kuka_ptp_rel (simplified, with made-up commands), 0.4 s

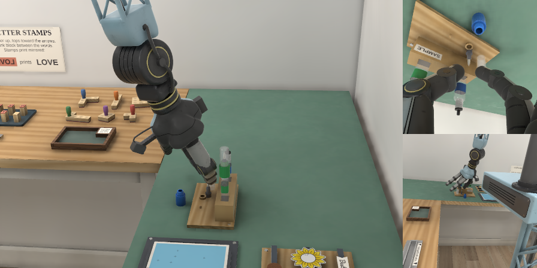R joints -18 37 -6 128 -31 -11 -64, 647 151 72, 39 14 -91, -34 94 0, 16, tips 0 -21 176, 30 125 157, 0 19 178, -30 125 157. Torso joints 530. Camera 572 -835 630, 7 90 -43, 100 -9 -3

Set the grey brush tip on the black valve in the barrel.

PTP_REL {A1 -2.23, A2 3.28, A3 -2.24, A4 -0.66, A5 1.47, A6 -2.21, A7 -0.56}
